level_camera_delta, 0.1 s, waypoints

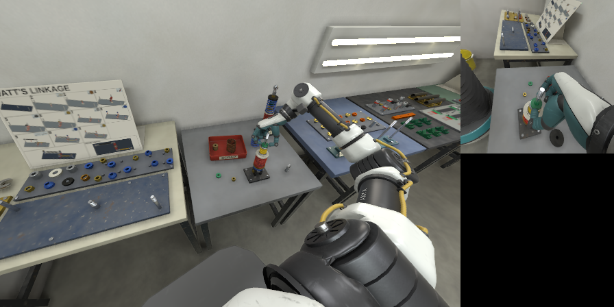R 152 435 447, -10 90 -42, -97 0 23, 18, tips 16 19 107, 18 60 108, 7 44 66, -10 42 59, -21 40 54. Base. Head -32 43. Camera 636, 3 74 68, 100 -4 0

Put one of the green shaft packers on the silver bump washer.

R500479510500499500513t499496502i498514500m500500505r500500502l500500503 B500500500 E501500
